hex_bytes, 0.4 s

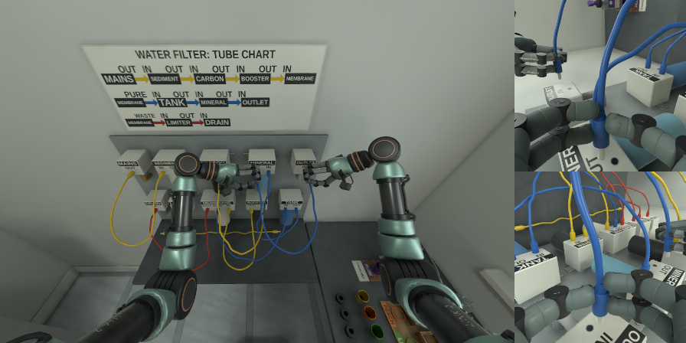R 175 420 431, -73 65 19, -67 -73 -8, 6, tips 0 -12 130, 12 10 131, -12 12 131. L 0 420 432, 88 43 19, -46 89 9, 5, tips 0 12 130, 12 -9 131, -12 -11 132. Base. Head 0 41. Camera 861, 0 66 75, 100 0 0

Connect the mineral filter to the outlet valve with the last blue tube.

7E778A86F800800800FF98008008008008018028007FF8017E188B849800800800FFF8008188138007E680D8007FA806800800800800800
